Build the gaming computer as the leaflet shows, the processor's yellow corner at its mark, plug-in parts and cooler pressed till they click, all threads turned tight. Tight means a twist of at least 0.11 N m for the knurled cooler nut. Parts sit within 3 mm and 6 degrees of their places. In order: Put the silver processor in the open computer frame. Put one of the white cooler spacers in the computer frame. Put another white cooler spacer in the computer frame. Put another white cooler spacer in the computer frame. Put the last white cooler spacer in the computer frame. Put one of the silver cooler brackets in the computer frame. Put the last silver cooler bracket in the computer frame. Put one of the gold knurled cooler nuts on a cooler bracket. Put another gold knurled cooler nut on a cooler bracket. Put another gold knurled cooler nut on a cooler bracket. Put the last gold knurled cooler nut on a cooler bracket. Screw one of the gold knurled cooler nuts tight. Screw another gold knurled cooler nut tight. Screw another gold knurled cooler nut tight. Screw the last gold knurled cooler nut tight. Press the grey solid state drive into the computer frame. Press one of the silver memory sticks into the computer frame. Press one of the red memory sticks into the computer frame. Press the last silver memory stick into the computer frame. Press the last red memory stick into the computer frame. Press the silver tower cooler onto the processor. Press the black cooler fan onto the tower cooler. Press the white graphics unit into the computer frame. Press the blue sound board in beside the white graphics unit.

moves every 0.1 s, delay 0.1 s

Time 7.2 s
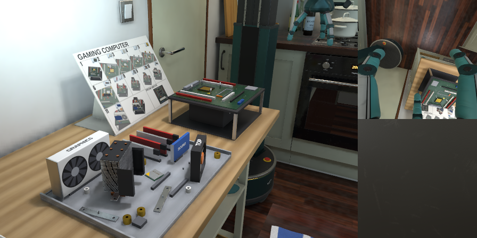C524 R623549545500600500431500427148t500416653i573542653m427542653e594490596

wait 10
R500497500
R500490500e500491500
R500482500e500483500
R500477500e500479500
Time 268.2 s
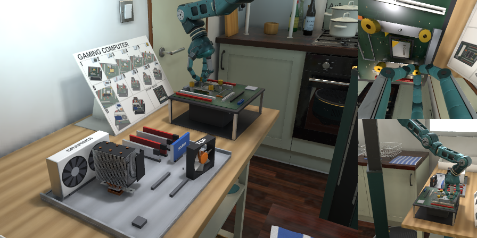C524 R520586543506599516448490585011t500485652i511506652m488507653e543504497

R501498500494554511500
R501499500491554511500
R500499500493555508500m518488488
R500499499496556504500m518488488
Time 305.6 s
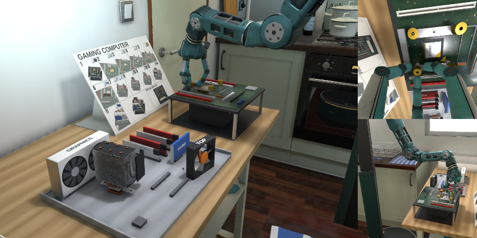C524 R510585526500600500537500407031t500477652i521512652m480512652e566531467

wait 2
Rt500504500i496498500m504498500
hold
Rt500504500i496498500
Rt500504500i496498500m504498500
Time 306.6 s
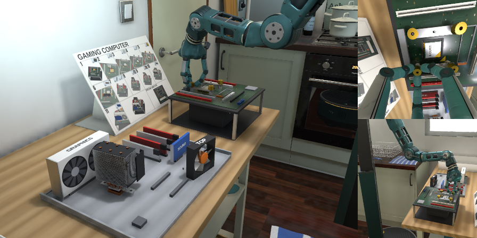C524 R510586526500600500536500407016t500484652i514508653m486508652e566531467

R500501499500523500500t500503499i496498498m504498498
R500501499500540499500t500509496i489494493m510494494
R500500500500551499500t500515492i484490488m516491489
R500500500500555500500t500516492i483490489m517490489
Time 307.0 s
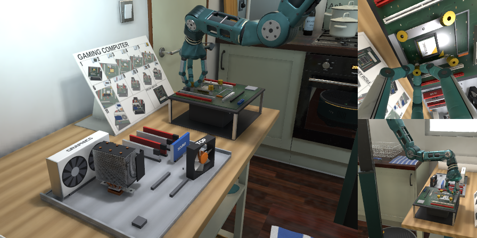C524 R510586526500600500506500400013t500484653i512507652m488507652e563529467

R499500500500556500500m517490489
R499499500500556500500t500514493m517489489
R499499499500556501500
R500499500501556503500m517489489
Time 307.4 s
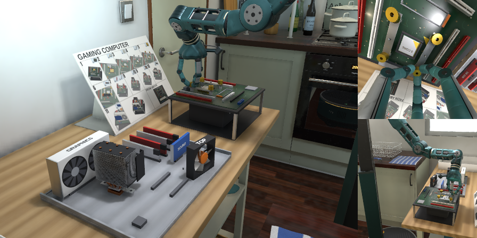C524 R510586526499600500432500426011t500485652i511507652m488507652e551519474

R500498499502556506500
R501498499503556508500
R501498499502555508500
R501498500499555508500
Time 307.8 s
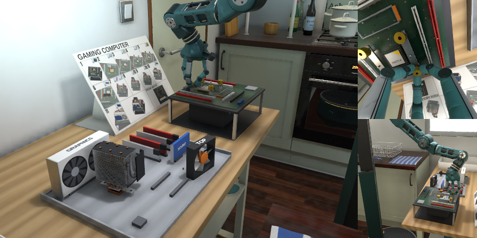C524 R510586526493600506400494498011t500486652i511507651m487507652e545508482

R501498500497556507500m518488488
R500498500495556506500
R500498500494556506500
R500498500494556505500
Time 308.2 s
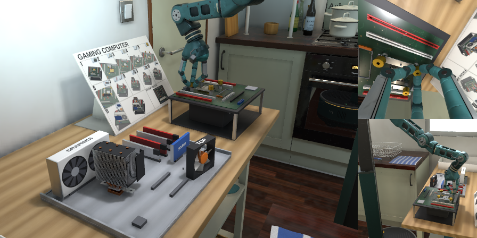C524 R510586526491599510430486570011t500486651i512507652m487507652e548505488

R500498500493555502500
R500499501491555500500m518488488
R500499501491555498500m518488488
R500499501493555497500m518488488
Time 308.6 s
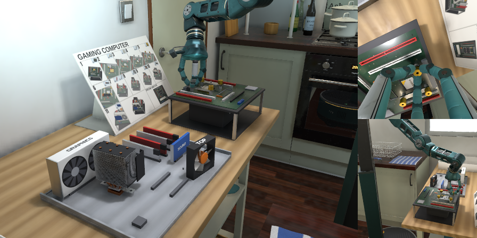C524 R510586526495600506503494600012t500486652i512507652m488507652e554507492

R500499500496556498500m517488488
R501499500499557500500m517488488
R501499499500557501500m517488488
R501499499501557501500m517488489
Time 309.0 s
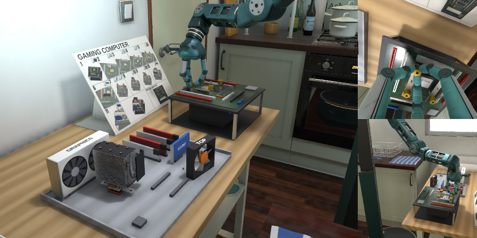C524 R510586526501600500574499568011t500486652i512507652m488507652e562518486

R501499499501556500500m517488489
R500499499501556500500m517488489
R500499498501556500500m517488489
R500499498502552500500m517488489
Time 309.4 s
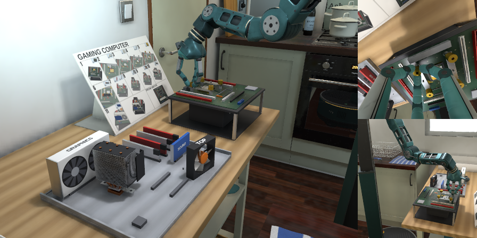C524 R510586526501600499600499493012t500486652i512507652m488507652e569529475

R500499499502533501500m517488489
Rm517488489
R500498499501502500500m517488489
Rm517488489
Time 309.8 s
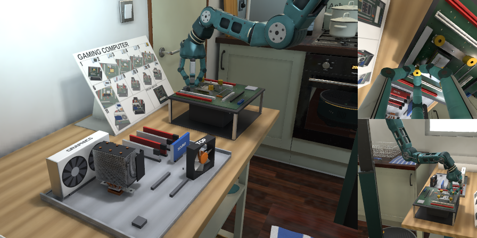C524 R510586526499600499585500447012t500486652i512507652m488507652e570532469

R499499499m517488489
Rm517488489
Rm517488489
Rt500511495i487493493m513491492
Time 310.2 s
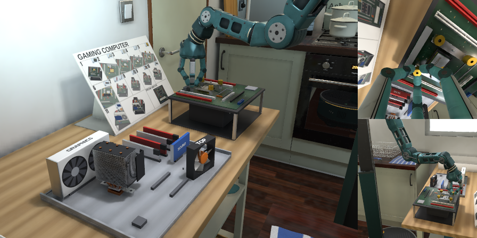C524 R510586526499600499584500446012t500486652i512507652m488507652e570532469

Rt500504499i496497498m504497498
R500499499501498499500t500499500i501500500m499500500
R500499499501495500500t500499500m499501500
R500499499501489500500t500498499i501501499m499501499
R500500500501477499500t500498499i501501499m498501499
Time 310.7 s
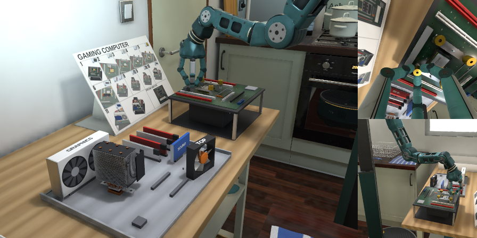C524 R510586526500600499586500449016t500484653i514508653m487508652e570532469

R500500500500463499500t500495499i505503499m495503500
R501500501500453500500t500494500i507504500m494504501
R500500502500447501500i505503500
R500500501500444500500
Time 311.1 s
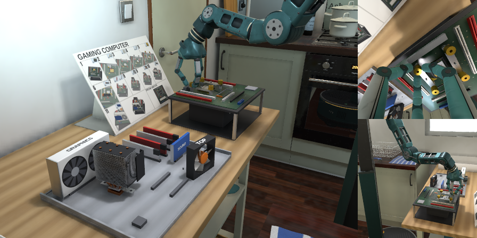C524 R510586526501600500600499494025t500479652i518511652m483510652e569529474

R499500501500444500500
R500500501500444500500
R500499500500444501500
R500498499503444502500
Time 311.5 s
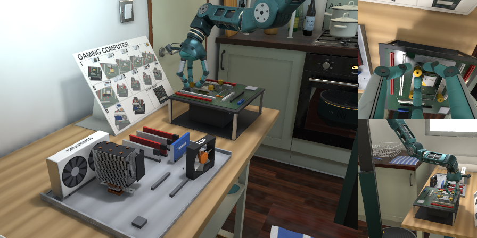C524 R510586526500600501573499568030t500477652i521512652m480511652e562519486

R500498499506444503500
R501499499508445503500
R501499498509445502500
R500500498508444499500
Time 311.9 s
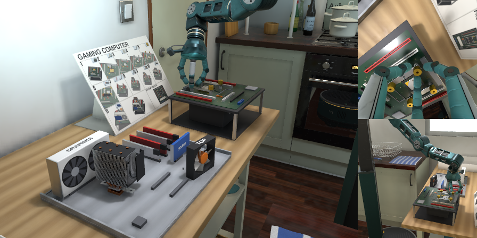C524 R510586526494600507502493600031t500477652i521512652m480512652e555509491

R500500499507444497500
R499499500506445495500
R501500501506445494500
R503500504505445493500t500501500
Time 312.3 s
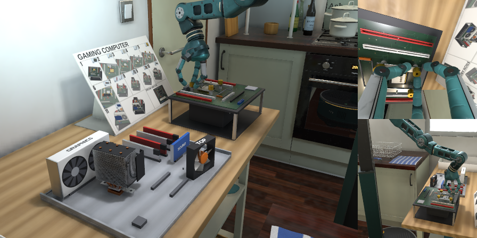C524 R509585525489599509429486569031t500476652i521512652m480512652e548506488

R505500509504445492500
R506499514502445491500t500500501
R502501509498443491500
R498502502498443493500
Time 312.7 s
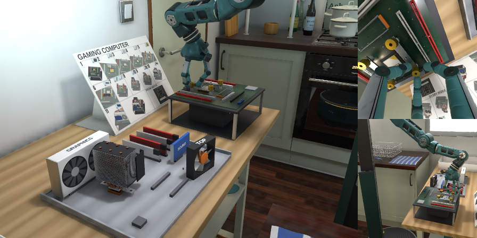C524 R510585526494600505400494498031t500477652i521512652m479512653e545507483

R496501497499443495500
R497501495500444498500
R500500497501444500500
R502500500500443501500
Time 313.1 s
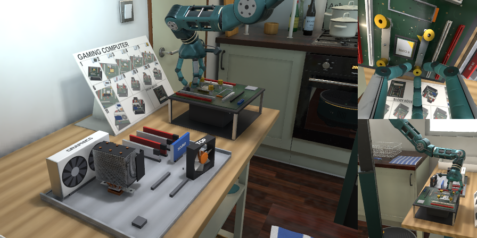C524 R509586526500600499433500426031t500477653i521512652m480512652e550518475

R502500502500443501500
R501501502500444500500
R500501501501448500500
R499500500501467501500
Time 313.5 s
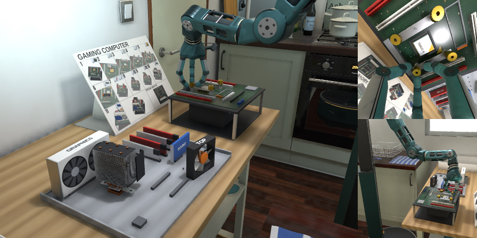C524 R510586526500600499508499400031t500477653i521512652m480512652e563529468

R500499500501487501500
hold
R501501500
Rt500504500i499499501m502499500
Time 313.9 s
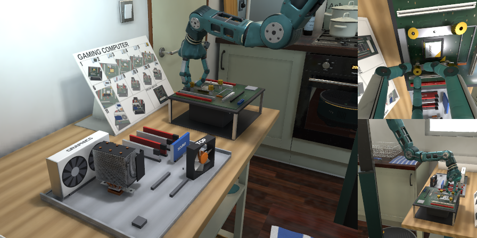C524 R510585526500600501537501407031t500477653i521512652m480512652e566531466

Rt500506500i497498501m504498500
Rt500506499i496498500m504498500
Rt500506500i495497500m504497500
R500500500499501500500t500505500i495497500m504497500
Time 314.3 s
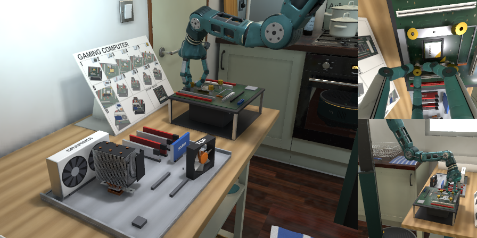C524 R510586526500600500537500407023t500482653i519511653m482510653e567531466

Rt500499500i495497500m504497500
R500500500500501500500t500499499i495497500m505497500
R500500499500502500500i495497500m505497500
R500500499500506500500t500505498i495497497m504498497
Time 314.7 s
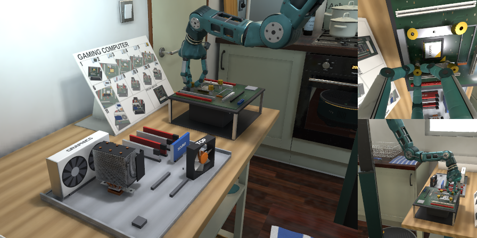C524 R510586526500600500536500407016t500483653i514508653m487508653e566531467

R500500499500523500500t500511496i489493493m511494493
R500501500500540500500t500516493i482490488m517490488
R500500500500551499500t500517492i482490488m519489488
R500500499500555499500t500515492
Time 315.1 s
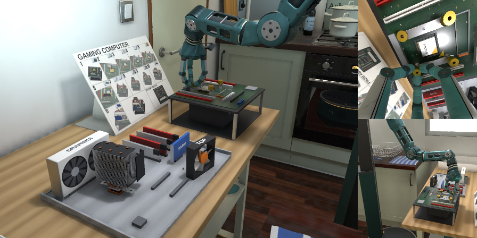C524 R510586526499600500506500400012t500485652i512507652m488507652e563529467

R500500499500557499500
R500499499500557500500
R500499499501556501500
R500499499501555503500
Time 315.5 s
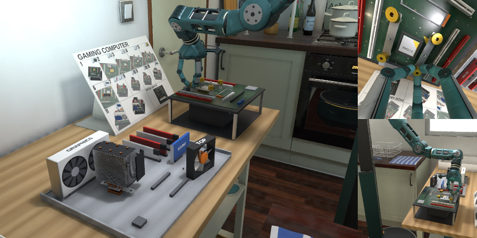C524 R510586526499600500432500427011t500485652i512507652m488507652e551518474

R501498499502555506500
R501498499503556508500
R501498499502556508500
R501498499499556508500i483491489
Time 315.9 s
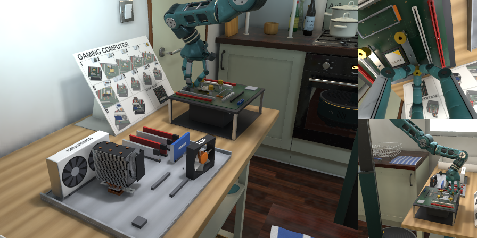C524 R510586526494600506400494497011t500486652i512507652m488507652e545508482

R500498500497555507500
R500498500495555506500t500514493i482492489m520489487
R500498500494555506500i482492489m520489487
R500498500494556505500i482492489m520490487
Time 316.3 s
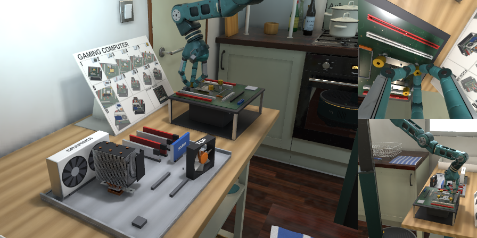C524 R510586526491599510430486570011t500486651i512507652m487507653e548505489

R500498500493555502500i482492489m520490487
R500499501492556500500i482492489m520490488
R499499501491556498500i481492489m519490488
R499499501492556497500i481492489m519491488
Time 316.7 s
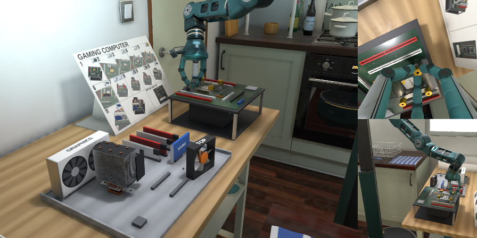C524 R510586526495600506502494600012t500486652i512507652m488507652e554508491

R500499500495556498500i481492489m519491489
R500499500499556500500i481492489m519491489
R500499499501556500500i481493489m519491488
R500499499501556500500i481493489m519491488
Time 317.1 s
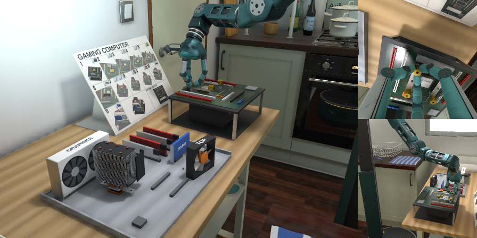C524 R510586526501600500574500567012t500486652i512507652m488507652e562518486

R501499499500556501500i481493489m519491488
R501499499501556501500i481493489m519491489
R501499499501556500500t500515492i481493489m519492489
R500499499501552500500i481493489m519492489
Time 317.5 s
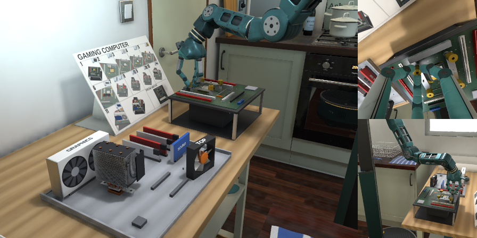C524 R510586526500600499600500493012t500485652i512507652m488507652e569529474

R500499499501533500500i481493489m519492489
R500499499501513500500i481493489m519492489
Ri481493489m519492489
Ri481494489m519492489
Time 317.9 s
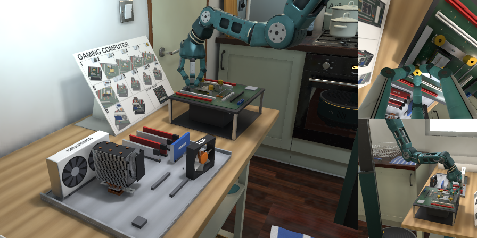C524 R510586526499600499584500446012t500486652i512507652m488507652e570532469

Rt500512494i485495492m515494492
Rt500504499i495498498m505498498
R500499499500498500500t500499500i501500500m499500500
R500499499500495500500t500499500m499501500
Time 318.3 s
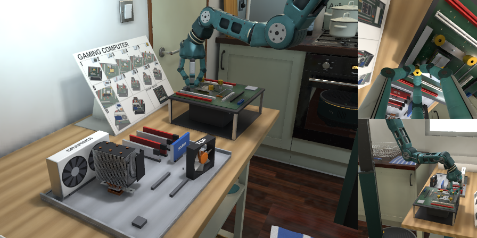C524 R510586526500600500584500446012t500485652i513507652m488507652e570532469

R500500500500490500500t500498499i501501499m498501499
R501500500500477499500t500498499i501501499
R501500500500463499500t500495500i505503500m495503500
R500501500500452500500t500494501i506504500m494504501
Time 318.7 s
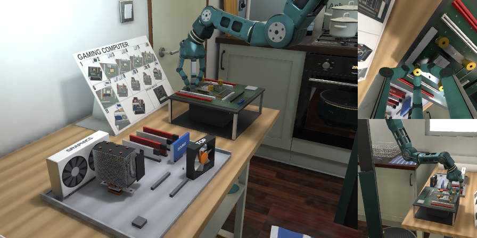C524 R510586526500600500592500462017t500483652i515509652m486508652e570531470

R500500501500447501500
R500500501500445500500
R500500501500444500500t500499500
R500500501499444500500
